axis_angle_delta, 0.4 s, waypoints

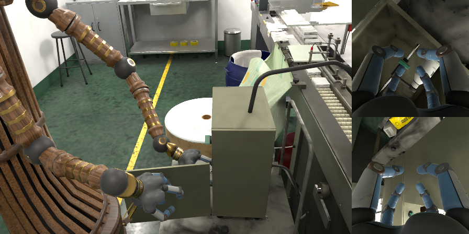R 660 -278 765, 45 50 -74, -18 86 47, 54, tips 0 -37 179, 37 0 179, 0 37 179, -36 0 179. L 819 -26 640, 85 -24 -47, -45 13 -88, 52, tips 0 37 179, 36 0 179, 0 -34 179, -37 0 179. Camera 830 -1031 1569, -14 85 -52, 99 12 -7

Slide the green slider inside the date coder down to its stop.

right position: -0.5 2.2 0.1; rotation: -0.61 -0.79 0.00 0.1; thumb: 0.0 0.0 0.1; index: 0.0 0.0 0.0; middle: 0.0 0.0 0.0; ring: 0.0 0.0 0.0
left position: -7.8 2.9 3.0; rotation: 0.07 0.97 0.22 2.6; gripper: 5.0; thumb: 0.0 0.0 0.1; index: 0.1 0.0 0.0; middle: 0.0 -0.1 -0.1; ring: 0.0 0.0 0.0
